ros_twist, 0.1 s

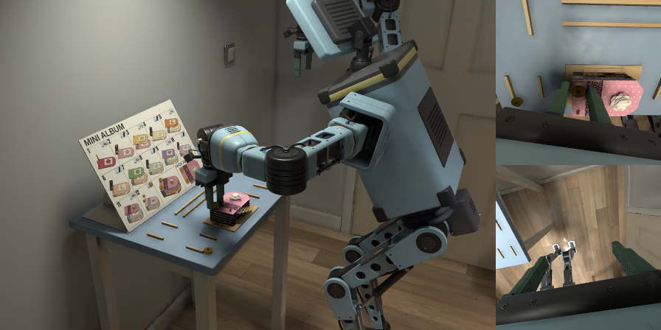R 439 -305 286, 0 0 -100, 0 -100 0, 110. L 415 447 67, -1 0 -100, -23 -97 0, 31. Base. Camera -253 1552 813, 41 -80 -44, -89 -45 0

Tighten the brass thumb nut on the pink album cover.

right_twist: {linear: {x: 0.000, y: 0.000, z: 0.000}, angular: {x: 0.00, y: 0.00, z: 0.00}}
right_gripper: {position: 0.110}
left_twist: {linear: {x: -0.001, y: 0.000, z: 0.009}, angular: {x: 0.00, y: 0.00, z: 2.13}}
left_gripper: {position: 0.037}
cmd_vel: {linear: {x: 0.000, y: 0.000}, angular: {z: 0.00}}
